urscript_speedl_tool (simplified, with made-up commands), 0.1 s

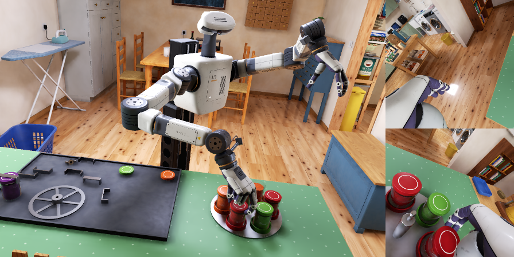R 206 597 744, 0 100 0, 77 0 -64, 51, tips 16 13 124, 24 79 126, 6 79 125, -10 42 56, -22 42 51. L 522 270 1040, 0 100 0, -75 0 66, 96, tips 15 12 123, 21 -106 124, 4 -106 125, -13 -107 122, -28 -104 102. Base. Camera 684, 4 42 91, 100 -9 0

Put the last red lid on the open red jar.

right: speedl(in_tool([-0.001, 0.002, 0.007, 0.00, 0.00, 0.00]), a=5)
right: rq_move(161)
right: set_thumb([0.000, 0.000, 0.000])
right: set_index([0.000, 0.000, 0.000])
right: set_middle([0.000, 0.000, 0.000])
right: set_ring([0.000, 0.000, 0.000])
right: set_little([0.000, 0.000, 0.000])
left: speedl(in_tool([0.000, 0.000, 0.000, 0.00, 0.00, 0.00]), a=5)
left: rq_move(0)
left: set_thumb([0.000, 0.000, 0.000])
left: set_index([0.000, 0.000, 0.000])
left: set_middle([0.000, 0.000, 0.000])
left: set_ring([0.000, 0.000, 0.000])
left: set_little([0.000, 0.000, 0.000])
set_base([0.000, 0.000, 0.00])
